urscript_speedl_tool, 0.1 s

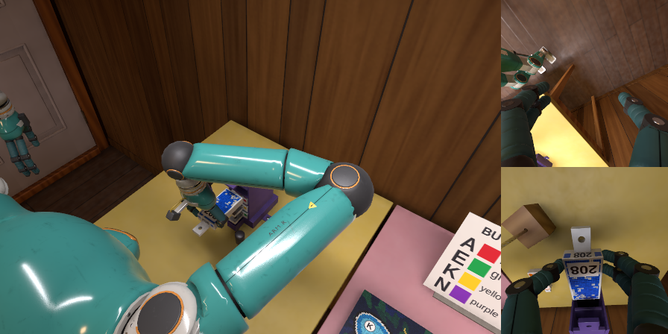R -102 683 492, 12 98 16, -79 0 62, 50, tips 0 -35 145, 12 31 146, -12 31 146. L -607 662 682, 5 100 1, -31 1 95, 102, tips 0 60 146, 12 -59 147, -12 -59 147. Base. Camera 832, 0 72 69, 100 0 0

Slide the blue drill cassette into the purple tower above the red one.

speedl(in_tool([-0.019, 0.006, 0.004, 0.00, -0.06, 0.00]), a=5) # right
rq_move(184) # right
set_thumb([0.000, 0.000, 0.000]) # right
set_index([0.000, 0.000, 0.000]) # right
set_middle([0.000, 0.000, 0.000]) # right
speedl(in_tool([0.000, 0.000, 0.000, 0.00, 0.00, 0.00]), a=5) # left
rq_move(48) # left
set_thumb([0.000, 0.000, 0.000]) # left
set_index([0.000, 0.000, 0.000]) # left
set_middle([0.000, 0.000, 0.000]) # left
set_base([0.000, 0.000, 0.00])
